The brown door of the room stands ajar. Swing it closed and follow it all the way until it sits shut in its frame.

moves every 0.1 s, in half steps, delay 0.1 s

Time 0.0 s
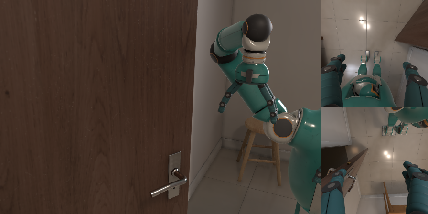C522 R562596479500600500591500458126t500425646i512574647m488574647e554568547 L617625436500600499409500541126t500575645i512426647m488426647e685581405

hold
R484500483494500500500
R459500458481500501500
R439502441474502506500
R433502433470506511500
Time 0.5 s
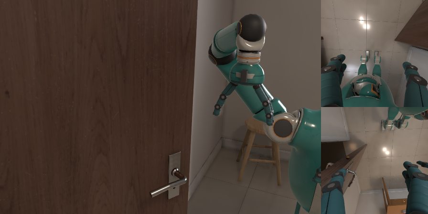C522 R556596473499600491591497458126t500425646i512574647m488574647e552569546 L617625436500600499409500541126t500575645i512426647m488426647e685581405

R429498430478512515500
R425492429489516520500e507480456
R424488435500520523500e506478436
R421488446510524523500e507482423
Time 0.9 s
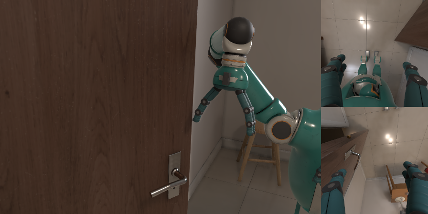C522 R540595458485597480586503450126t500425646i512574647m488574647e552568540 L617625436500600499409500541126t500575645i512426647m488426647e685581405

R430492467517524523500e512484429
R446496492519522522500e512490447
R464496513515518521500e502498478
R474498528510510517500
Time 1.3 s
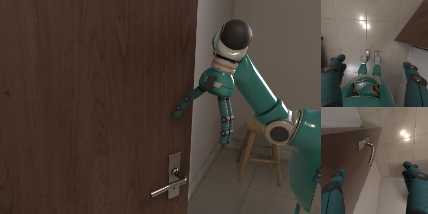C522 R526593453468595496575523438126t500425646i512574647m488574647e554564525 L617625435500600499409500541126t500575645i512426647m488426647e685581405

R480500538506504516500
R482502545504506516500
R482502553506508518500t500495498
R480502563509508521500t500494498
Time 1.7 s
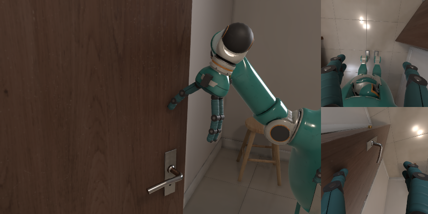C522 R521593461456590502568535436126t500428647i512574647m488574647e552565529 L617625435500600499409500541126t500575645i512426647m488426647e685581405

R471502571510508523500e489518549
R466502576512510524500t500495498
R459502578514512524500e494518546
R450502574514510526500t500498499e499514543
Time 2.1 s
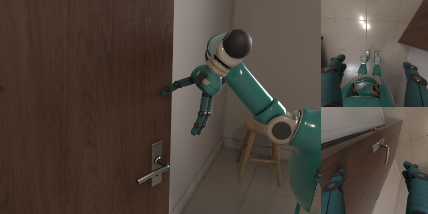C522 R514593477441580513556551435126t500424645i512574647m488574647e549570540 L617625435500600499409500541126t500575645i512426647m488426647e685581405

R440502565516510527500e513502538
R433504561518512525500t500501500e519494530
R429502560519514523500e513496522
R425502559519512523500t500501500
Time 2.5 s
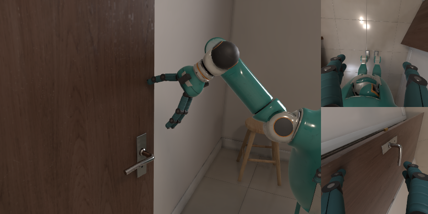C522 R500593492429565527539568438126t500424645i512574647m488574647e551571548 L617625435500600499409500541126t500575645i512426647m488426647e685581405

R421502558521512524500e497510512
R421502558521512524500e494510507
R419504556521512522500
R419502556523514523500
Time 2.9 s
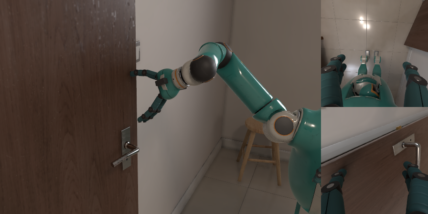C522 R482593506422547543520582447126t500426645i512574647m488574647e551573551 L617625435500600499409500541126t500575645i512426647m488426647e685581405

R417504557524514521500t500499500
R416504555524512521500
R418504553524512519500
R423504550523512516500
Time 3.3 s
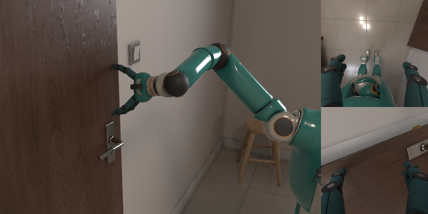C522 R462593520423523559500593464126t500425645i512574647m488574647e548574548 L617625436500600499409500541126t500575645i512426647m488426647e685581405

R429504544519510513500
R439502536512506509500
R449502528505504505500
R457502522
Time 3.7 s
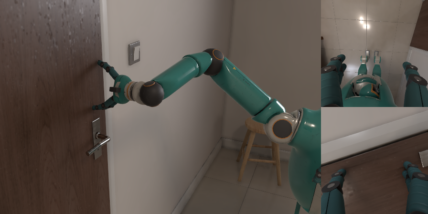C522 R449593528425512565492596473126t500425645i512574647m488574647e544577545 L617625435500600499409500541126t500575645i512426647m488426647e685581405

R460500519
R450500524t500503501
R448506526m500495502
Rt500505502m500493503
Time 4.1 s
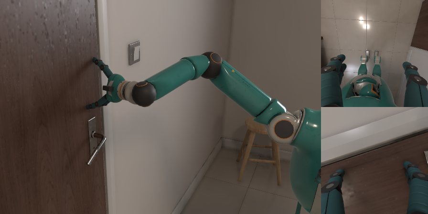C522 R443592531425509566490596475126t500422644i512574647m488580644e541580543 L618625435499600499409500541126t500575645i512426647m488426647e685581405

R493506502500500500500t500506503m500491504
R493506502500500500500t500508503m500490504
Rt500506503m500489505
Rt500507503m500489505
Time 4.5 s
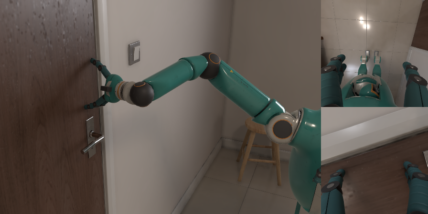C522 R443593531425509565490596475126t500423645i512574647m488578645e541580543 L618625435500600499409500541126t500575645i512426647m488426647e685581405

Rm500488505
Rt500508503m500487505
R493502504
R495502503m500486505
R497504503t500508503m500486505
R497502503m500486505
R499500504m500487504
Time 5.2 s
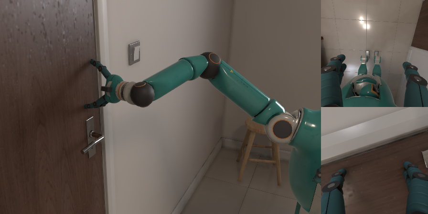C522 R444593530425510565490596474126t500426646i512574647m488575647e541580543 L617625435500600499409500541126t500575645i512426647m488426647e685581405

R499502502
R499502502
R500500500t500503501
R502500501t500502500m500493502
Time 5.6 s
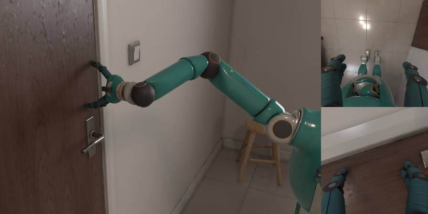C522 R444593530425510565490596474126t500429647i512574647m488570648e541580544 L617625435500600499409500541126t500575645i512426647m488426647e685581405

R525500490t500499500
R556500475t500497499m500497501
R575500464t500495498m500506498
R582498461m500509498
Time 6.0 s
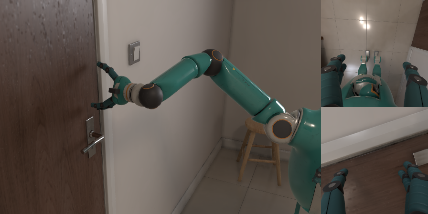C522 R452594527425509565490596474124t500428647i512574647m488565649e543577544 L617625436500600499409500541126t500575645i512426647m488426647e685581405

R582498461m500508498
R577500464
R554500475m500501499
hold
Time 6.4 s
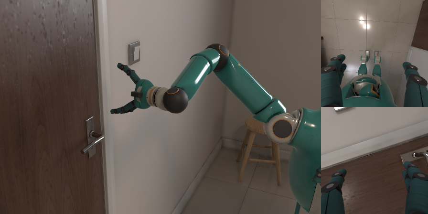C522 R469593519425509565490596475126t500425645i512574647m488574647e547573545 L617625436500600499409500541126t500575645i512426647m488426647e685581405

hold
hold
hold
R502500499
